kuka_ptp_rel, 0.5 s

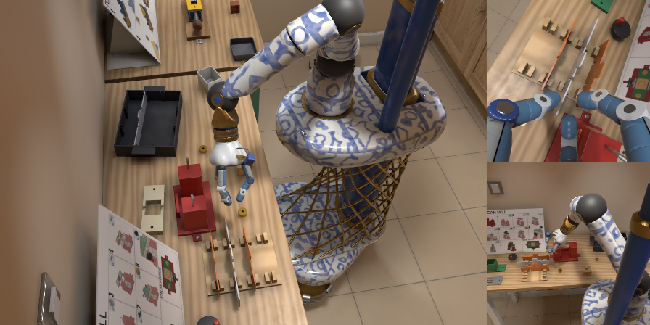R joints -65 32 -55 117 78 57 -26, 459 278 162, 11 55 -83, 98 -19 0, 21, tips 0 -19 147, 16 9 146, -16 9 146. Torso joints 576. Base. Camera 675 972 1183, -21 -60 -77, -95 33 1

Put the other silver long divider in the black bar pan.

PTP_REL {A1 0.86, A2 11.03, A3 6.67, A4 -14.04, A5 4.61, A6 -0.98, A7 7.55}
